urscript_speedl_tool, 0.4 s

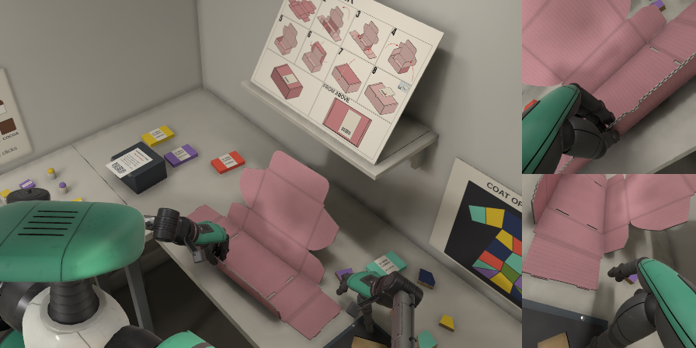R 226 1128 762, 0 100 1, -44 -1 90, 96, tips 15 -12 123, 24 105 125, 7 106 125, -10 40 66, -22 39 60. L -107 1123 901, 3 100 3, -79 4 -61, 0, tips 16 -42 123, 21 -54 125, 2 -52 124, -12 -50 121, -28 -51 109. Base. Camera 1972, 0 68 74, 100 0 0

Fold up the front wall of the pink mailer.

speedl(in_tool([0.000, 0.000, 0.000, 0.00, 0.00, 0.00]), a=5) # right
rq_move(0) # right
set_thumb([0.000, 0.000, 0.000]) # right
set_index([0.000, 0.000, 0.000]) # right
set_middle([0.000, 0.000, 0.000]) # right
set_ring([0.000, 0.000, 0.000]) # right
set_little([0.000, 0.000, 0.000]) # right
speedl(in_tool([-0.001, -0.002, 0.022, -0.01, 0.01, 0.01]), a=5) # left
rq_move(255) # left
set_thumb([0.000, 0.000, 0.000]) # left
set_index([0.000, 0.000, 0.000]) # left
set_middle([0.000, 0.000, 0.000]) # left
set_ring([0.000, 0.000, 0.000]) # left
set_little([0.000, 0.000, 0.000]) # left
set_base([0.000, 0.000, 0.000])
